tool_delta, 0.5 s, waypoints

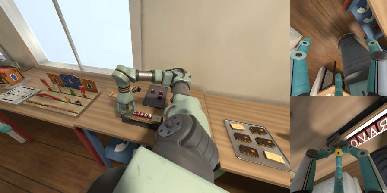R -106 477 447, 0 100 0, 14 0 -99, 20, tips 0 -19 145, 16 8 146, -15 9 146. L -392 234 85, 0 100 0, 46 0 89, 142, tips 0 82 147, 71 -41 147, -71 -41 147. Base. Head -62 39. Camera 552, 0 64 77, 100 0 0

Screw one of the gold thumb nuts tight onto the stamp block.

R499499500500500649485t500509496i486494493m512490493 L500500500 B500500500
